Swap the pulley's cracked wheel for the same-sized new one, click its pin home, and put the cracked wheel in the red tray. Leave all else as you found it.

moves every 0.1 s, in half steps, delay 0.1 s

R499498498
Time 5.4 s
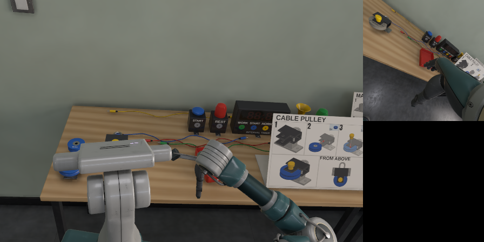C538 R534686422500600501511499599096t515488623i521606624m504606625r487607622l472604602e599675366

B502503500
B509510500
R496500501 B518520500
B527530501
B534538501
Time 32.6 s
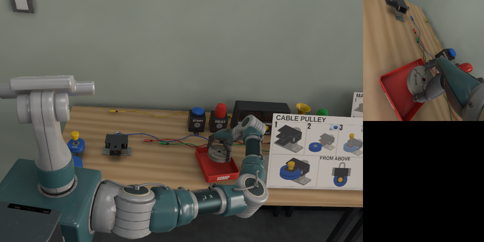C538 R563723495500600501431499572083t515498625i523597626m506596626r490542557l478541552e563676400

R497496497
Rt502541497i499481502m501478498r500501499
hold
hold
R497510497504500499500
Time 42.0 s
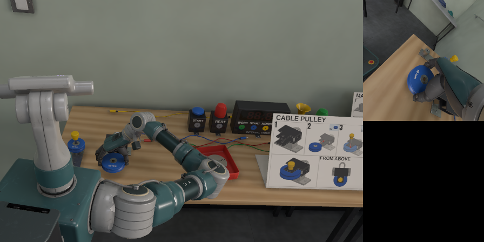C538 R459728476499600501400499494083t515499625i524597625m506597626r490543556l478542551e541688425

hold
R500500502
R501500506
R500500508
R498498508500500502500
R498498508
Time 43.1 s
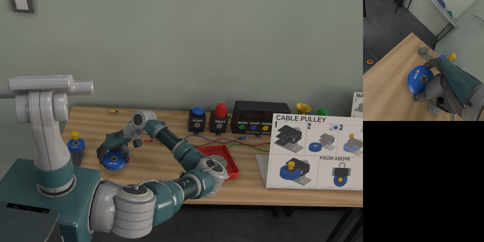C538 R459728479498600501400498494083t515499625i524597625m506597626r490543556l478542551e540688426

R495498530
R494498540
R496498540
R496498540
R495498538
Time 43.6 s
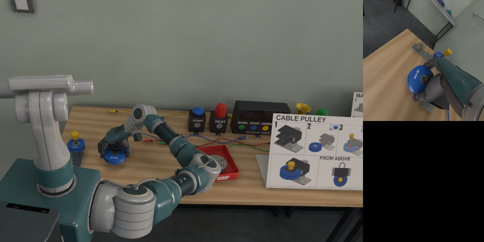C538 R459728488498600500400498494083t515499625i524597625m506597626r490543556l478542551e535688430

R495498528e481490518
R498498518
R498498510t501542496m501480499
hold
hold
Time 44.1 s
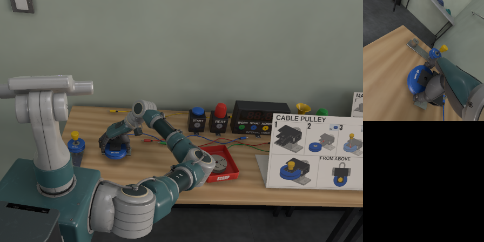C538 R458728494498600501400498494083t514499625i524597625m506597626r490543556l478542551e531686434

hold
R499500498t501521501i499488502m500490500
R499502498t501500500i499500500m499500500
Rt501499500i500501500m500501500
Rt501499500i500501500m500502500
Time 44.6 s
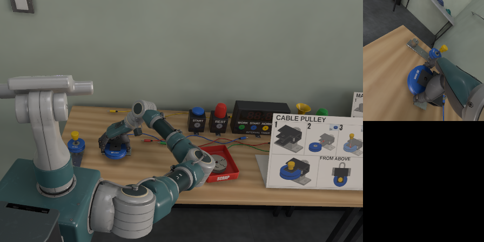C538 R458728494498600501400498494086t514497624i524598625m506598626r490543556l478542551e531686434

Rt500499500i500502500m500502500
R499498498t500498500i500502500m500502500
R499490498t501492499i499503500m500506500r500499504l500498503
R497478497i499504499l500499503
R496466499i500504499r500498507l501498506
R496462499l500499504
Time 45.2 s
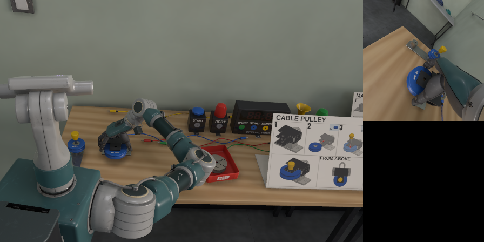C538 R458726494498600501400498494096t515489623i523604625m507605626r490542559l478541553e531686434

R498466500t500499500i500501500r500501503l500500503
R499476498r500500502l500500502
R499488498r500500502
hold
Rl501500501
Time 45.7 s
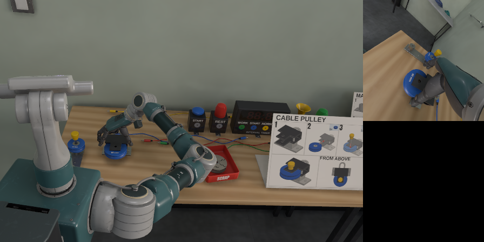C538 R458719494498600501400498494096t515488623i524606624m507606626r490541565l478540558e531683435

Rr500499501
R496496499t500505502i500497501m500498500l501499501
R484484500t500510501i500492501m500492499l500499501
R468470503t500513501i500489501m500489500
R450454504t500512500i500488500m500488500
R433446506t500511500i500489500m500488500
R416452508500500498500t500512500i500489500m500488500e441470537
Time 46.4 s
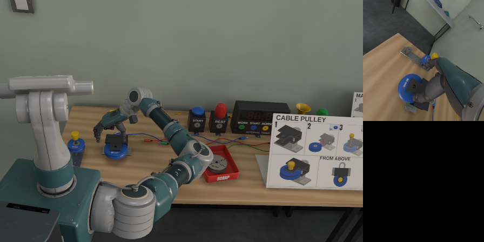C538 R452714495498600501400498494079t515501624i523594626m507595625r490540566l479539559e527680438

R403466507t500514500i500489500m500488500e433468537
R403484507t500511500i500489500m500488500e428482532
R411498509t500503500i500499500m500498500e428492525
R422506508t501515497i500493499m500493498r500500498l500501498
R433508506t500501500i500496500m500497500r500500501l501500500
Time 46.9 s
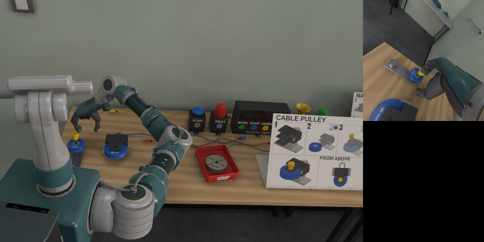C538 R428706497499600500400499494047t515517624i523578626m507578625r490540566l478539559e510674447

R450514502t500508499i500493499m500493499r500500499l501500500
R467520500t501519495i499487498m499487497r500501498l500500498
R484524500t500497500i500501500m500500501r500500501l500500501
R494526499r500500501l500500501
R499526498t499485503i501507501
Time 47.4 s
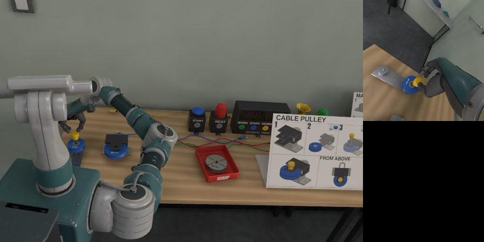C538 R417711499499600500400499494019t516533621i523568624m506567623r490540564l479539558e500676449

R500522498m500503500
R500514498
R499504498
R499498498500500498500
R499498498
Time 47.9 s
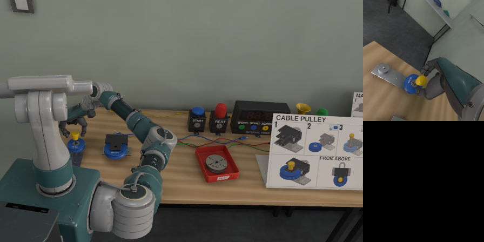C538 R417716499499600500400499494041t515518624i524575625m506575625r490540566l479539559e500678448

Rt500504500i500498500m500497500
Rt500506500i500492500m500492500
Rt500506500i500496500m500495500
Rt500505500i500495500m500495500
Rt500504500i500496500m500496500
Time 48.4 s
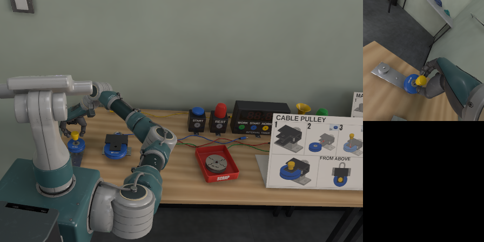C538 R417716499500600500400500494031t515523624i524569625m506569625r490540566l479539559e500678448

Rt500501500i500498500m500499500
Rt501508498i499497499m500496499r500500499l500500499
Rt502519495i499492498m500492497r500500497l500500498
R498496500t503528490i498487496m499486494l501500497
R499486498r500500497
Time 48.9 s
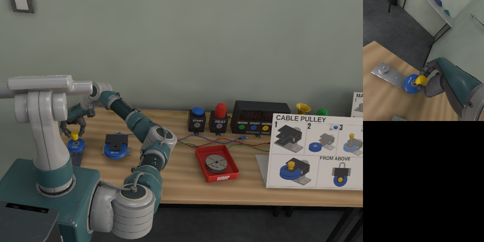C538 R417716499500600500400500494023t515528624i524566625m506566625r490540565l479539559e500678448

R499474498t502524491i498487496r500500497l501501497
R509468496t501521493i499488497m500487496r500500497
R524468494t501518494i499489497m500489496r500500497l500500498
R549466492t501516495i499492498m500491497r500500497l500500498
R568464490t500511497i499494499m500493498l500500498e558486490
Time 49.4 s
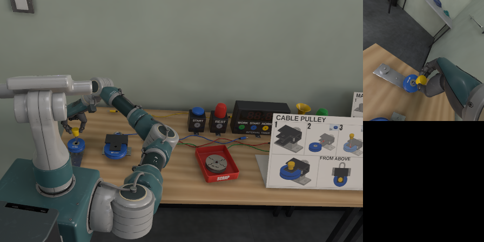C538 R419710498500600501400500494021t515530624i524565625m506566625r490540560l479540555e502676448

R585472490t500508498i499496499m500495498r500501498l500501498e570490482
R592484488t500506499i499497499m500496499e571496478
R588498487498500501500t500504499i499498499m500497499l500501499
R579504489t500504499r499502500l500501500
R570508491
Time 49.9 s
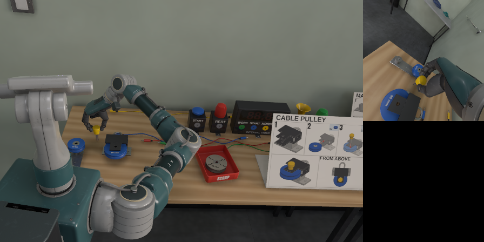C538 R442704496499600501400499494023t515528624i524565625m506566625r491541558l479541552e520674443

R560508490t500508498i500497499m500495498
R545508493t501511497i500496499m500494498r500501499
R532506496t501512497i499495499l500500499
R516504496t501513497m500493498
R503500497i499494499r500500499
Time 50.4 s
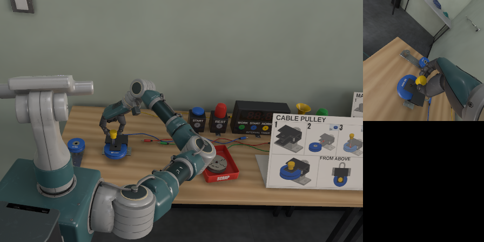C538 R457706494498600500400498494022t515528624i524565625m506566625r490543557l478541552e530677437

hold
Rt500511497
R499500498t500508498i499497499m500495498
R500506498502500500500t500506498m500496498
R500512498504500501500t500504499i500498499r500500501l501500501
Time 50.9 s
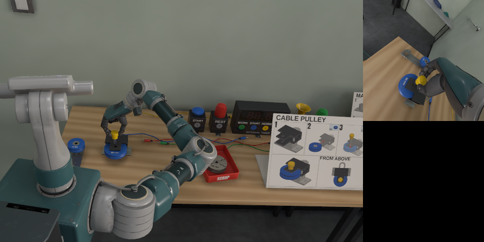C538 R457706494499600500400499494022t515528624i523565625m506566626r490543556l478541551e531677437

R500514498m500497499
R499512498t501509498i500497499m500495498
R499512498t501514497i499495499m500493498
R499510498t501515497r500500499
R499506498i499494499l500500499
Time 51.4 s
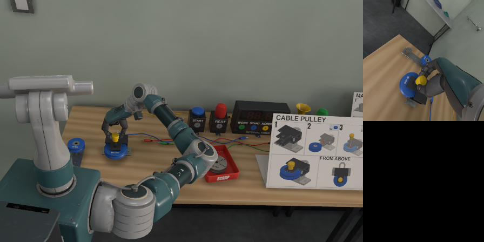C538 R458710494498600502400498494022t515528624i524565625m506566625r490543557l479541552e532679436

Rt501511497i499494499
Rt501508498i499496499m500494498
Rt501505498i499497499m500496498
R497500497t501507498m500495498r500500501l500500501
R497508497t501516496i499493498m499491497
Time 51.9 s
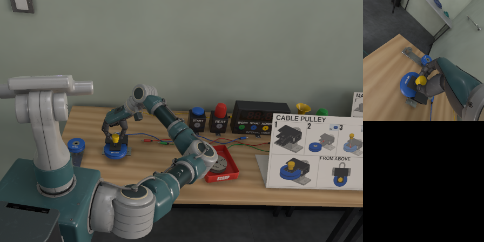C538 R458711494498600502400498494023t515527624i523565625m506565625r490543557l478541551e532679436

R499518498t502527491i499488496m499487495
R498524500t503530488i498486495m499485493
R498528500500500500500t503530488i498485495m500484493r500500499l500500499e500506498
R498530500
R499532498
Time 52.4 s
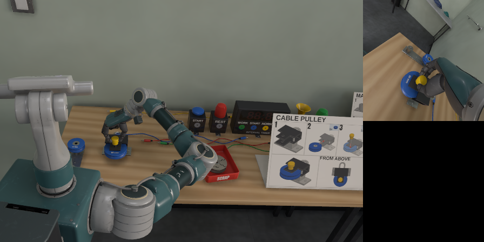C538 R458714494498600502400498494020t515529624i524564625m506565625r490542557l478541552e532681435

R499540498r499501499
R499536498
R499526498
Ri497487496m499485494
hold
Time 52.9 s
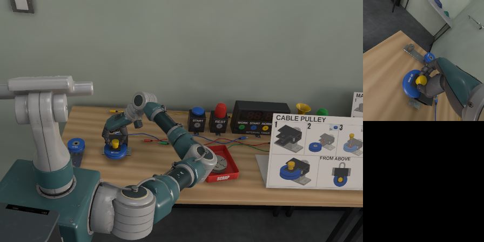C538 R458718494497600502400498494020t515529624i524564625m507565625r489543556l478541551e532682435

hold
R499512498
R499506498
R498500500
R499496498
R499496498
Rt503528489m499485494
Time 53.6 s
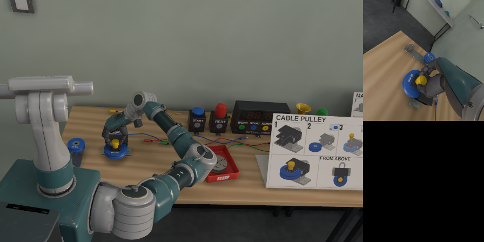C538 R458718494498600501400498494021t515529624i524564625m507565625r489543556l478541551e531682435

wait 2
Rt503527490i498487496m499486494
Rt502521494i499490497m499489496
Rt501507498i500497499m500496499
R498500500t500499500i500501500m501500500
Rt500499500m501501500
Rt500498500i499502500m500502500
Rt500498500i499502500m500502500
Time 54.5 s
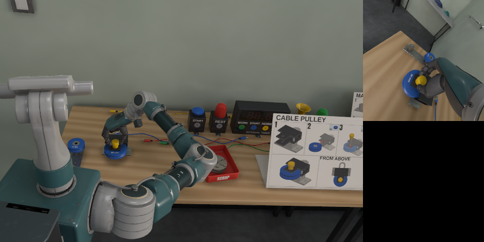C538 R458718494498600502400498494025t515527624i524566625m507567626r489543556l478541551e532682435

R499498498t500494500i500506500m500506500r500499501l500499501
R497484497t500490500i500512500m500511500r500500503l501499504
R497468497t500485500i500516500m500514500r500499504l501499503
R497448497t500483500i500517500m500516499l501499505
R499434498r501497504l501499504
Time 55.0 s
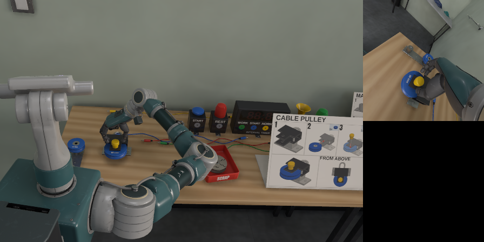C538 R458713494498600502400498494051t515515624i524581625m506580626r490542560l478540554e532681435

R499424496r500498504l500499504
R498422491r500499504l500499502e502460509
R499424489r500500502l500500502
R499432489r500500502
R499450489
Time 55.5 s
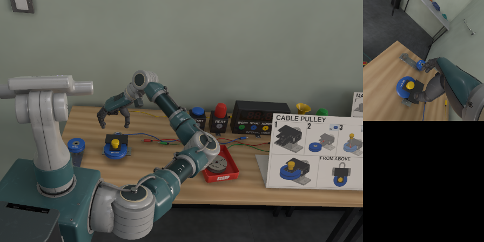C538 R458694492498600502400498494069t515505624i524589625m507589625r490540565l478539559e532672437

R498466493
R499484496
hold
hold
hold
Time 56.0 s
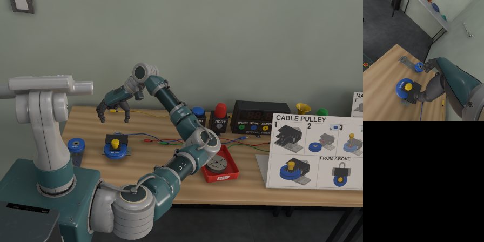C538 R458688491498600502400498494069t515505624i524589625m507589625r490540566l478539560e532668438

hold
hold
hold
hold
hold
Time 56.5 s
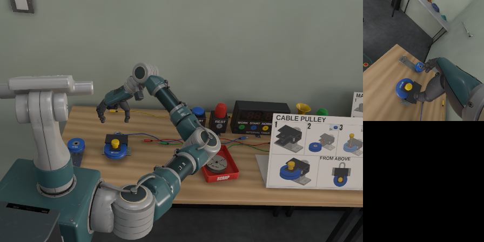C538 R458688491498600502400498494069t515505624i524589625m507589625r490540566l478539560e532668438

done
